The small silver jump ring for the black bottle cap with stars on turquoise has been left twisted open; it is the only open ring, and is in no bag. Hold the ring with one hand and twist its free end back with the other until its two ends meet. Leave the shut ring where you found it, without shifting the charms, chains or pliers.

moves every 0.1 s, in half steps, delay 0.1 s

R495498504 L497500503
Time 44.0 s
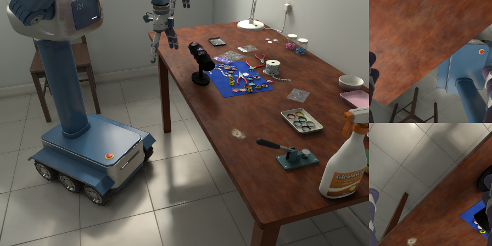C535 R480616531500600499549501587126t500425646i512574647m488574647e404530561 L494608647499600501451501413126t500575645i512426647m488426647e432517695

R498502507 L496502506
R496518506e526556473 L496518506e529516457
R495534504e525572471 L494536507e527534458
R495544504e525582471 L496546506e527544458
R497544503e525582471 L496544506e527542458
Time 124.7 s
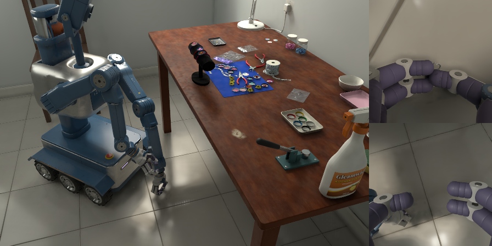C535 R462772534566575501502500400037t500472630i512526631m488526631e411649549 L459854569498600497563503578000t500507627i512495629m488496629e440724606

L498492505t500508502i500491502m500490502
L500494504t500508501i500491501m500490501
L500494506t500505501
L499496509t500503501
L497496510
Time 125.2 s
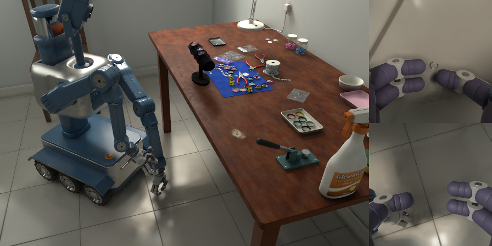C535 R462772534566575501502500400037t500472630i512526631m488526631e411649549 L459853570498600497563503578012t500515629i512486630m488486630e441723606

L496500506
L497502503
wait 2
L495500504t500500501
L493500505t500498500i500501500m500502500
Lt500497499i500502499m500502499
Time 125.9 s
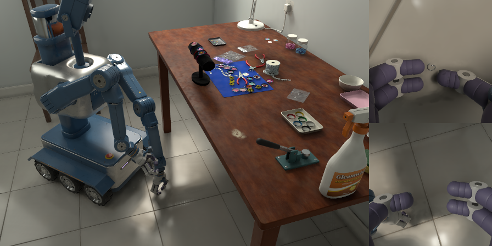C535 R462772534566575501502500400037t500472630i512526631m488526631e411649549 L459853570499600498563503578013t500515628i512485630m488485630e441723606

hold
L495500504
Lm500501500
hold
hold
Li500501500
Lt500499500
hold
Lm500501500
Li500501500
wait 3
L497496503m500501500
hold
hold
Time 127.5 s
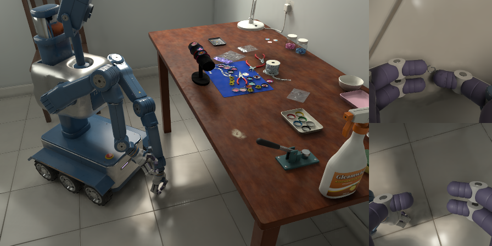C535 R462772534566575501502500400037t500472630i512526631m488526631e411649549 L458854571498600497563503578007t500512627i512488629m488487629e441723606

L498494501t500499500i500501500m500501500
L498492501
L499490503
L497490503m500501500
L497488503t500497502i500503501m500503501
L499486503
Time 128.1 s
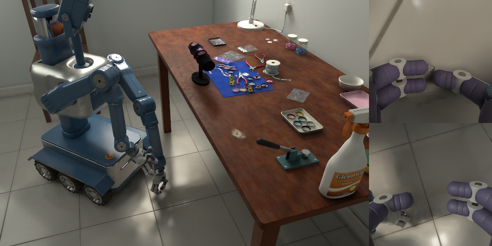C535 R462772534566575501502500400037t500472630i512526631m488526631e411649549 L459853571498600497563503578005t500511627i512489629m488489629e441721606

L501482502t500497502i500503502m500503502
L497482503t500496501i500504501m500504501
L498486501i500504500m500505500
Lt500499499i500501499m500501499
Lt500497498i500503498m500503498
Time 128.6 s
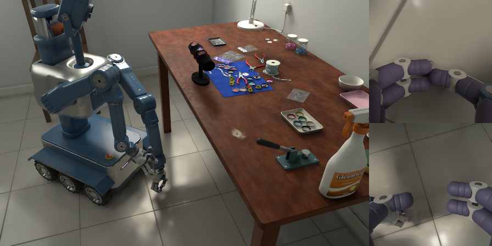C535 R462772534566575501502500400037t500472630i512526631m488526631e411649549 L459849571499600497563503578000t500506630i512494631m488493631e442717604

R498498501
L496500501t500500499i500501499m500501499
L496504501t500506501i500495501m500495501
L496506501t500510501i500491501m500491501
L496508501t500510501i500491501m500491501
L498508501t500506500
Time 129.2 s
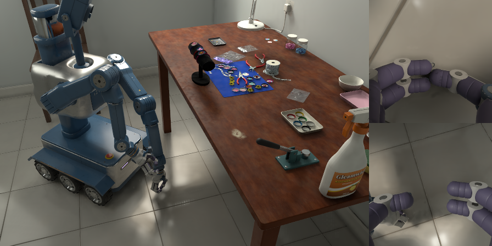C535 R462772534566575501502500400037t500472630i512526631m488526631e411649549 L458851571498600498563503578001t500510629i512491630m488491630e442719605

L498508501
L497504503
L497502503
hold
hold
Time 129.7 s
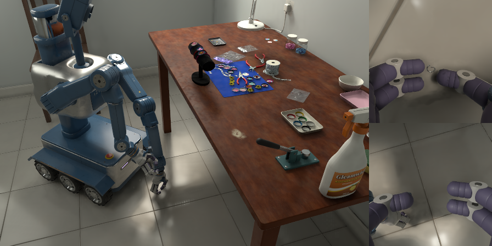C535 R462772534566575501502500400037t500472630i512526631m488526631e411649549 L458853571498600497563503578013t500515629i512485631m488485631e441722606

Lt500496501i500503500m500504500
L498500501t500495501i500505500m500505500
hold
Lt500496500i500505500m500505500
Li500505500m500505500
Lt500497500i500505500m500505500
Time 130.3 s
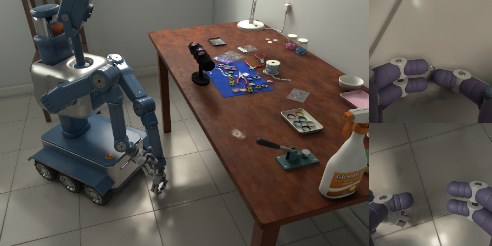C535 R462772534566575501502500400037t500472630i512526631m488526631e411649549 L459853571499600498563503578004t500511629i512490630m488490630e441722606

Lt500497501i500505500m500505500
Lt500499501i500500501
Lt500499499i500502499m500500499
Lm500500498
Lt500497499i500504499m500501499
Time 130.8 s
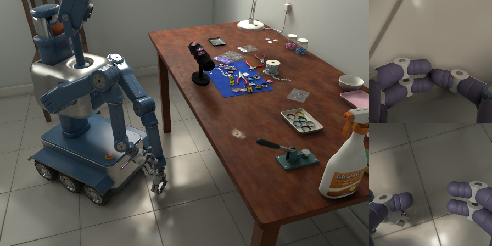C535 R462772534566575501502500400037t500472630i512526631m488526631e411649549 L459853570498600498563503578000t500509629i512492631m488496630e441722606

Lt500497499i500504499
hold
hold
L497498503
L497496503
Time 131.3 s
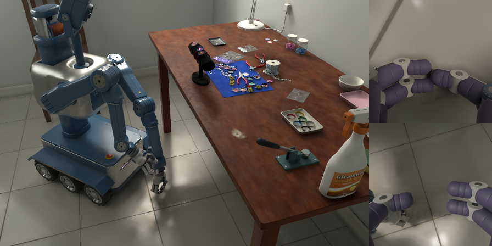C535 R462772534566575501502500400037t500472630i512526631m488526631e411649549 L459853570498600497563503578000t500509629i512493631m488496629e441722606

L497492503
L497490503
L499486503
L500484504
L500480504
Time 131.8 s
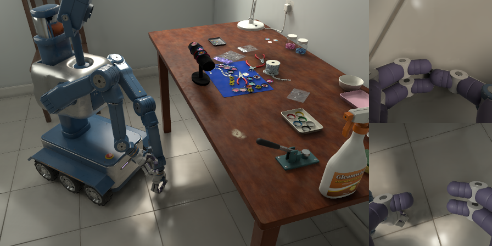C535 R462772534566575501502500400037t500472630i512526631m488526631e411649549 L458852571498600498563503578000t500508629i512493631m488496629e442720605

L498478507
L498482505
L497492503
hold
hold
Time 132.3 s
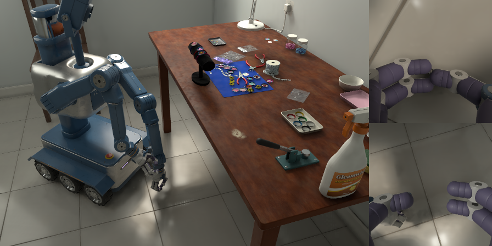C535 R462772534566575501502500400037t500472630i512526631m488526631e411649549 L459849572498600497563503578000t500508629i512493631m488496629e443716604

R495500508504502499500 L499498503502506499500
R496504517512506498500 L498496505502512499500
R504514522523510500500 L497496510500524500500
R516522524530514499500t500496500i500505500m500505500 L496496512500534500500
R521526526535516502500t500491505i500510505m500510505 L495498515500540500500
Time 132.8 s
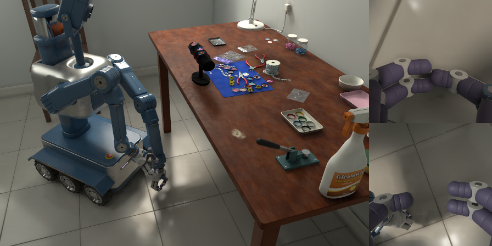C535 R463774537567574506497511401037t500472630i512526631m488526631e412650549 L459849573498600498572503569000t500508629i512493631m488496629e443716604

R521526526535516502500t500492504 L495498515500540500500
R518526525536516504500 L497498514500540500500
R516526524536514504500 L495498515502540499500
R516526524536514505500 L495496515502540499500
R513526523534516506500 L497496514500540500500
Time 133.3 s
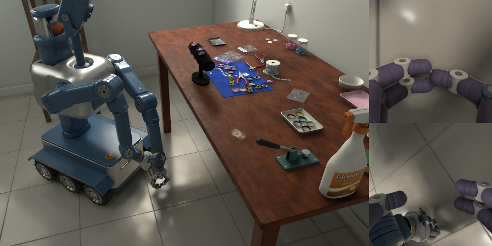C535 R468781544567572520483541411055t500464634i512536636m488536636e415659546 L458849576498600500592502539000t500508629i512493631m488496629e444715604

R511526524535516508500 L497496514500540500500
R509526522534516511500t500499501 L497498514500540500500
R507528523534516511500 L495498515500540500500
R504528522534514511500 L495498515500538500500
R502528523533514513500 L495498515500540500500
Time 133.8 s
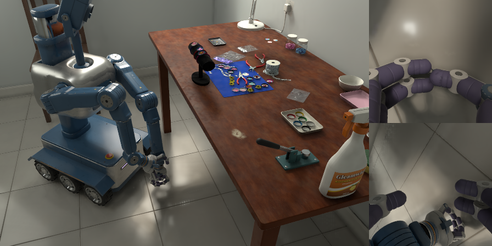C535 R471789550565569532466564431056t500463635i512536636m488536636e417668542 L457849580497600500600503504000t500508629i512493631m488496629e445713604

R501528521534514515500 L495498515500540500500
R500528522532514518500 L495498515499540498500
R497528520532514518500 L495498515501540497500
R494528519530516518500 L496498517502540499500
R494530517530516518500 L495500515502540499500
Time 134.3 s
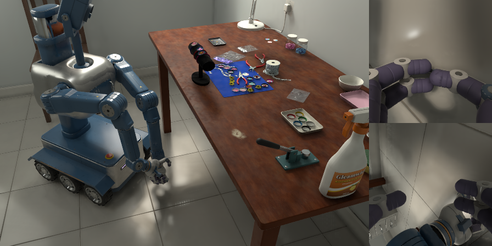C535 R472797555560566545449575458056t500463635i512536636m488536636e418677539 L456849583498600502595502468000t500508629i512493631m488496629e446712605

R494530517529514521500 L495500515500540500500
R490530519527514522500 L493502515500540500500
R487530518528514524500 L496502517500540500500
R487530516528514524500 L494502517502540499500
R484532515526514524500 L494502517502540499500
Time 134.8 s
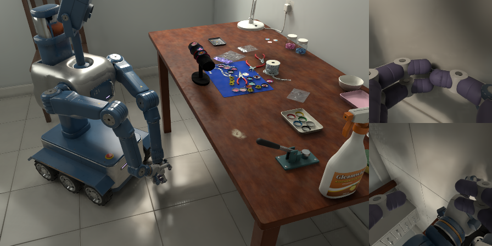C535 R470805560554564555431571485056t500463635i512536636m488536636e418687537 L456850587498600502577503436000t500508629i512493631m488496629e446712605

R482532513525514527500 L493504515500540500500
R480532514523514528500 L493508515500538500500
R479532512523514528500 L493512515501534502500
R477534513521514528500 L494510513500524500500
R476534511520514531500 L495508508500512500500
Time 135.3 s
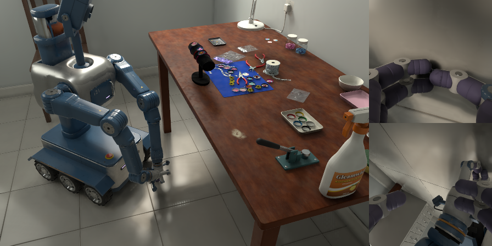C535 R465815563546563563415553509056t500463635i512536636m488536636e417698535 L455852591498600504552504415000t500508629i512493631m488496629e447714606

R476532509518514532500
R473532508518514532500
R471534507518514532500 Lt500501499i500501498m500498500
R469534508516516532500 Lt500505500i500496499m500492501
R469532508515514533500 Lt500509501i500492499m500488501
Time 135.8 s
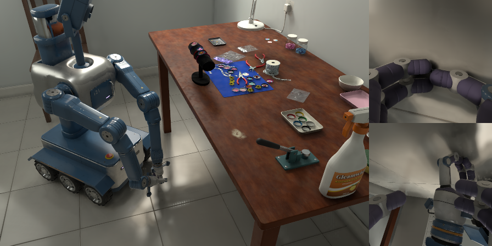C535 R458824565536563569407524527056t500463635i512536636m488536636e414708534 L455853591498600504549504413000t500509628i512493631m488496629e447715607

R468532506512514532500 Li500491500
R474524504509510524500
R482514503505508518500 Li500497500
R490504502
hold
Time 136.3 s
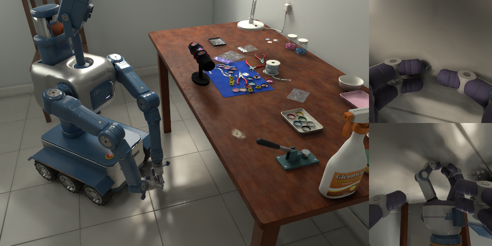C535 R452831566528565571407500537056t500463635i512536636m488536636e411715534 L455853591498600504549504413015t500517629i512484630m488484630e447715607

L497498503t500501500
hold
Lt500501501
Lt500501501
hold
R499496503 L498498501
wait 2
R498496501
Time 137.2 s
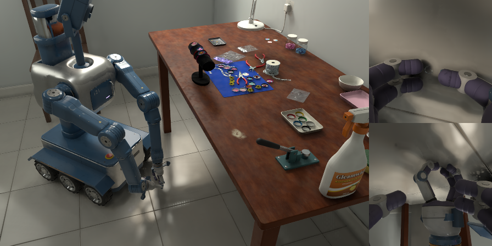C535 R452831566528565571407500537056t500463635i512536636m488536636e412715534 L455853591498600503549504413016t500517629i512484630m488484630e447715607

hold
R499500503t500505495i500495495m500495495 Lt500514500i500488500m500488500
R501504508502502499500t500506498i500496499m500496499 L497494503t500524504i500481504m500481504
R502512516500506500500t500501498i500496495m500496495 L497488503499498498500t500526504i500483504
R502518523499510498500t500503499i500499500m500499500 L496482501499492498500t500521504
R504520526499510498500t500509498i500493498m500493498 L494482502501484502500t500514502
R504520526499510498500t500501498i500500499m500500499 L491482505501476504500t500497500
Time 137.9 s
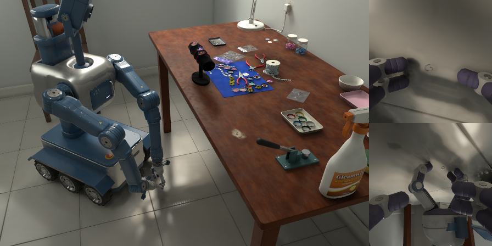C535 R453834569531564570409500541047t500467632i512531632m488531632e411718536 L455851591499600503551503414058t500542633i512467634m488467634e447713606

R505520526500510500500t500503500i500497498m500497498 L489482506502470506500t500491500
R504520528500512500500t500496499i500502499m500502499 L488486507505466507500t500489499
R504518528499512498500i500502499m500502499 L488490507505464509500
R504516526499512498500 L488494507505464509500
R504516526499510498500 L489496506505464509500t500499500
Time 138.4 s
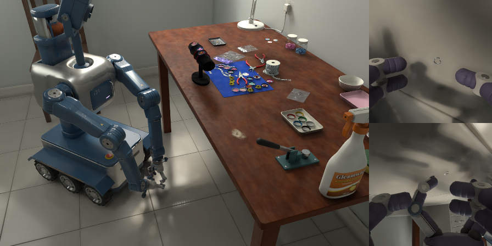C535 R456840575538564567413501549043t500469630i512529631m488529631e410724541 L453848592492600505572509431054t500537633i512465634m488466634e448710606

R504514526499510498500i500501500m500501500 L489498506505464509500
R504514526499512498500 L489498506505464509500
R505510526500512500500 L489498506507466508500
R504508526498510501500 L491498505507470508500
R502506523497508499500 L493498505504478505500
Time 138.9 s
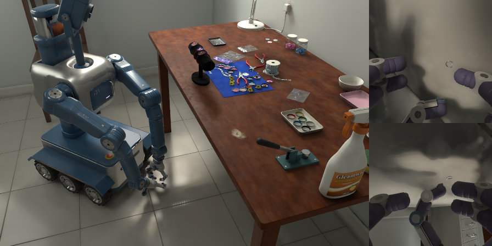C535 R458845582545564562418501557046t500468630i512531630m488531630e409729546 L450848594483598506589518458053t500536633i512465634m488466634e449711607

R503504520499508498500 L495498504503486503500
R503502518499508498500
R501498513
R499496509500504500500
R498496507
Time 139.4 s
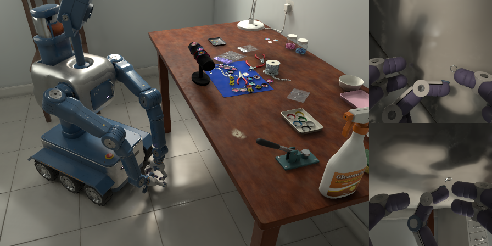C535 R459847586549565559422503562046t500468630i512531630m488531630e409730550 L450848594480598507593521469053t500536633i512465634m488466634e450711608

hold
hold
hold
R501496504 L498498501
R503498507 L498500501
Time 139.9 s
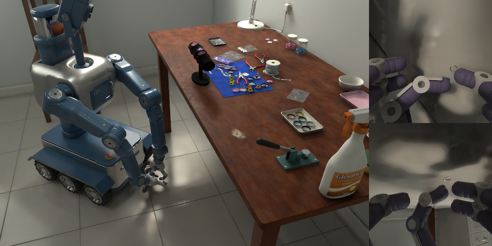C535 R459847587549565558423502563046t500468630i512531630m488531630e409730550 L450848594480598507593521469053t500536633i512465634m488466634e450711608

R504500511
R504500511 L498500501
R505500509
R503500507
L498498501
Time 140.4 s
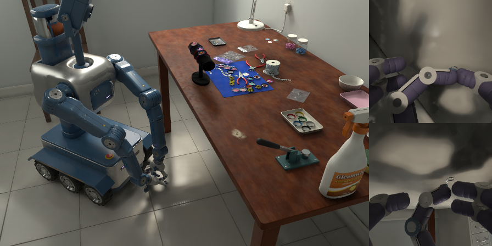C535 R461848589549565558423502563046t500468630i512531630m488531630e408732552 L449848594480598507593522469053t500536633i512465634m488466634e450712608

R498496505
R497496503
hold
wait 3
R498496501 L497496499
hold
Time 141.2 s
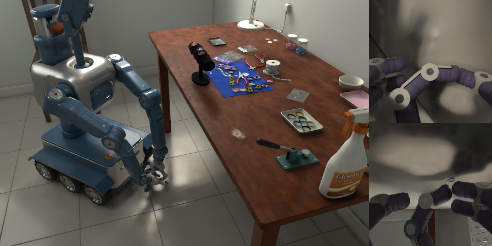C535 R462849590549565558423502563046t500468630i512531630m488531630e408733553 L449848594480598507593521469053t500536633i512465634m488465635e450712608

L498496501
hold
Lm500500499
R496496501i500500501
hold
R496498501 L499496503
R496500501
R494500500 L499498503
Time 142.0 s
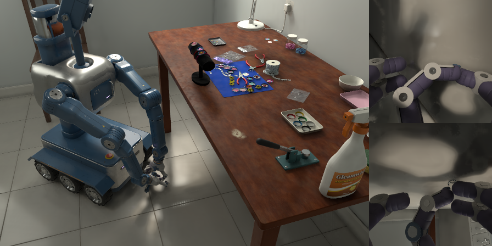C535 R462849589549565558423502563046t500468630i512531631m488531630e407734553 L449848594480598507592521469053t500536633i512465634m488465634e450712608

R494500500
R494502500
R494502500i500501500 Lm500500501
hold
Ri500501501
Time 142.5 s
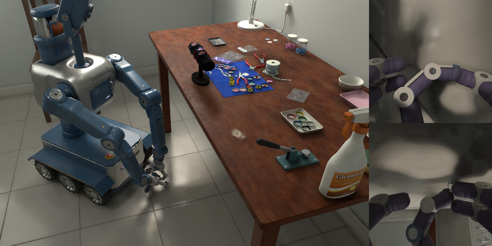C535 R462850589549564559423502563045t500468630i512530630m488531630e407735553 L449848594480598507593521469054t500536633i512465634m488465634e450712608

hold
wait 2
Ri500502502
Ri500502503
hold
hold
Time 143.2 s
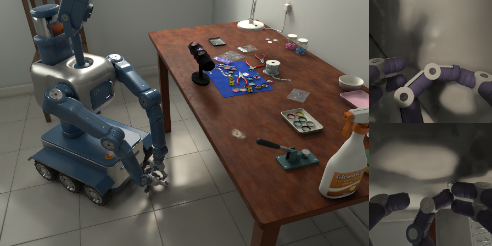C535 R462850589549565558423501563045t500468630i512530629m488531630e407735553 L449848594480598507593521469054t500536633i512465634m488465635e450712608

Ri500503503
hold
L496500501
hold
L496502501
Ri500504503 L498502501
L498504501
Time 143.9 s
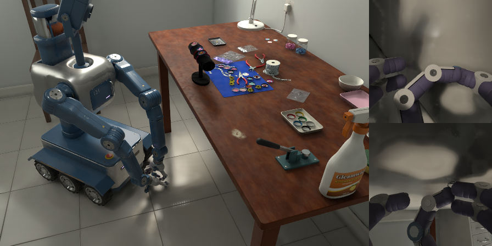C535 R462850589549565559423501563045t500468630i512530630m488531630e407734553 L449849595480598507593521469053t500536633i512465634m488465635e450712608

L498504501
L498504501
Ri500504503 L496504501
L496504501
Ri500504504 Lt500502502
hold
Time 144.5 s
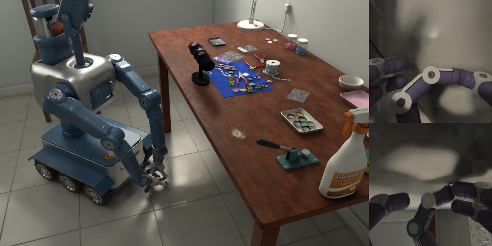C535 R462850589549565558423502563045t500468630i512530630m488531630e407734552 L449850594480598507593521469052t500534632i512465634m488465635e449713608

Ri500505504 Lt500503503
hold
Ri500505503 L494506502t500504503
L494510502
Lt500505503
L493512505
L493514503
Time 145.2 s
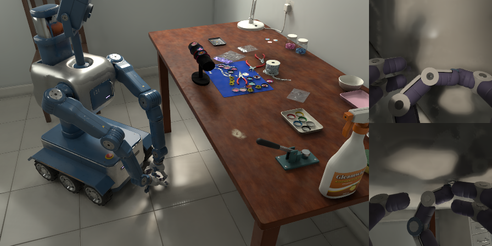C535 R462849589549565558423502563046t500468630i512531631m488531630e407734552 L450850594481598506593520469051t500534632i512465634m488465635e449714609

Ri500505503 L493514503t500506504
L493512503
L493514503
Lt500508505
hold
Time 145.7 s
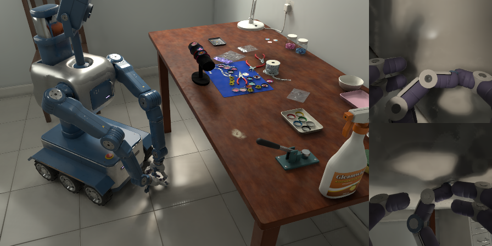C535 R462849589549565558423502563046t500468630i512531631m488531630e407734552 L450851594482598506593519469051t500533631i512465634m488465635e449715609

Lt500509505
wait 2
Ri500505502 L491514504t500510505
L491518504
L489518504t500511505
L489518504
hold
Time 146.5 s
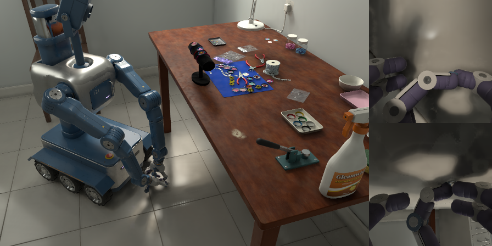C535 R462849589549565558423502563046t500468630i512531630m488531630e407735552 L450851594482598506593519469051t500533630i512465634m488465635e449715609

hold
L491510504t500512506
L491504504
Ri500505503 L493498503
L494496500
L497494499
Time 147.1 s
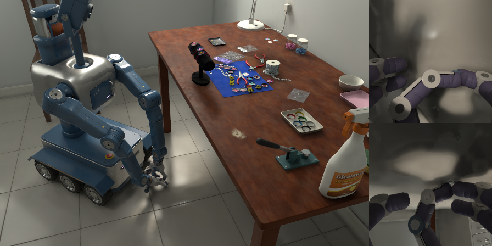C535 R462849589549565558423502563046t500468630i512531630m488531630e407734552 L449850595481598506593520468054t500536632i512465634m488465635e449714609

L500492500t500507502
L502490499
L502488499t500500499
Lt500495499
Lt500493499
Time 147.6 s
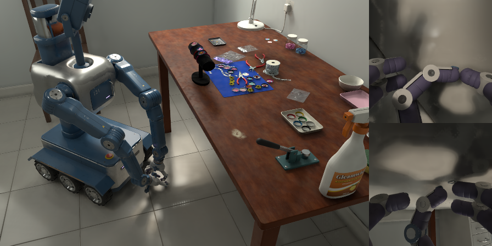C535 R462849589549565558423502563046t500468630i512531630m488531630e407734552 L450848594480598507593521469060t500542634i512465634m488465635e450712608

hold
hold
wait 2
L498500501
hold
hold
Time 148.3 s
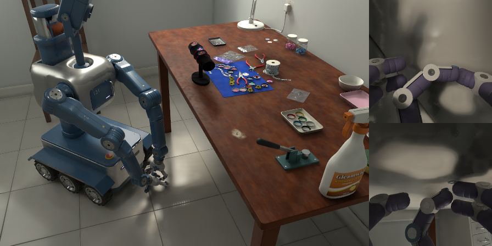C535 R462849589549565558423502563046t500468630i512531630m488531630e407734552 L450848594480598507593521469054t500536633i512465634m488465635e450712608

Ri500504503 L498498501
hold
hold
hold
hold
hold
hold
hold
hold
hold
Ri500503503
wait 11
Ri500503503
hold
hold
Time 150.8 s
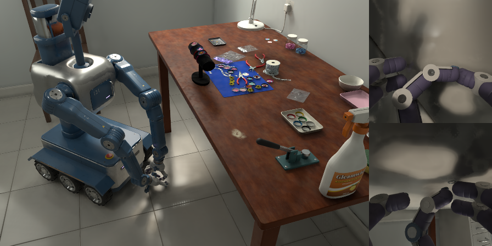C535 R462849589549565559423501563046t500468630i512531631m488531630e407734552 L449848594480598507593521469054t500536633i512465634m488465635e450712608

hold
hold
hold
hold
hold
hold
hold
hold
hold
hold
hold
hold
Ri500502503
hold
hold
hold
hold
hold
hold
Ri500503502
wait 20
R494498502
R494494502
R494492500 L498498501
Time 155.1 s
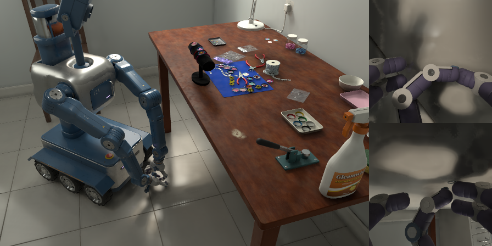C535 R462849589549565558423501563046t500468630i512531631m488531630e407734552 L449849594480598507593521469054t500536633i512465634m488465635e450712608

R491488499
R488484492
R486480486i500499499 Lt500497497i500506496m500506496
R481484479i500498498 L500498500499500498500t500489496i500512496m500512496
R476490475 L502498499499500496500
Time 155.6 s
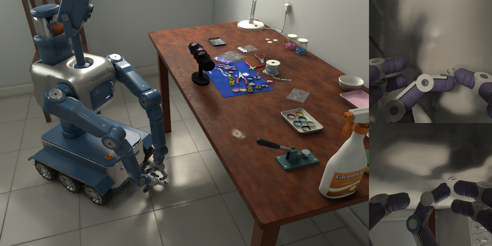C535 R460847587550565558423502563047t500468630i512533633m488531630e409731551 L449849594480598507593521469052t500536633i512466634m488466634e450712608

R472496472 L504500500498500494500t500491499i500511499m500509499
R474498471 L506500500497500493500i500511500m500511500
R479500478 L508502499496500491500t500492500i500505500m500505500
R484500485 L510502498496500491500t500496500i500505500m500506500
R489500493 L508504499496500491500t500500499i500502499m500502499
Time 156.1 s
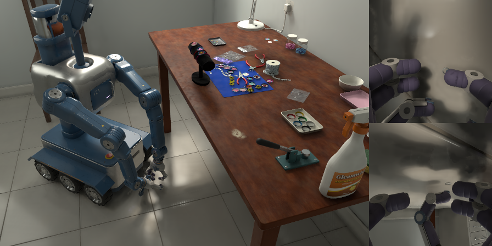C535 R454847580550564558423502563046t500468630i512531631m488531630e409729545 L451849594485599505593516468024t500523630i512483631m488481631e449712608

L508504499496500491500t500496497i500507497m500507497
L508504499496500491500t500497500i500501500m500502500
L508502499498500490500t500496501i500500501
L506502500498500490500t500498500i500501500m500501500
L504504500496500491500t500492496i500507497m500507497
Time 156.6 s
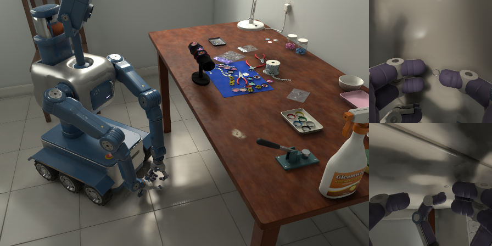C535 R453847579549565558423502563046t500468630i512531631m488531630e408729545 L454851593493600502594508468015t500518629i512486630m488486630e449712608

L503504501497500493500t500498500i500499500m500499500
L501502502498500494500t500500501m500498501
L499500503i500496502
L498502505499500496500
hold
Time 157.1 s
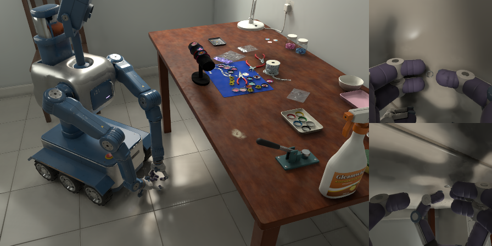C535 R453847579549565558423502563046t500468630i512531631m488531630e408729545 L456852593498600500595502468012t500515629i512486630m488486630e449713608

hold
hold
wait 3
R496494501
hold
hold
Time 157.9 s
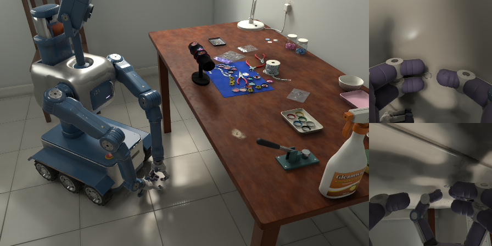C535 R453847579549565558423502563046t500468630i512531631m488531630e408729545 L456852593499600500595501468013t500516629i512486630m488485630e449713608

R499496503
hold
L491498504502500499500
L490500502503500501500
L489502500501500504500
L492504501
L494504502
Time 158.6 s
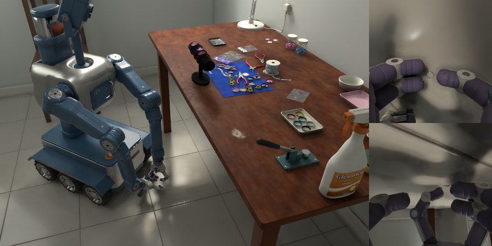C535 R453847579549565558423502563046t500468630i512531631m488531630e408729545 L455853593496600501595504468013t500516629i512486630m488485630e449714608

L497502503
L497502503
hold
Lt500501501
hold
Lt500501502
Lt500496501i500505500m500505500
hold
Lt500496501i500505500m500505500
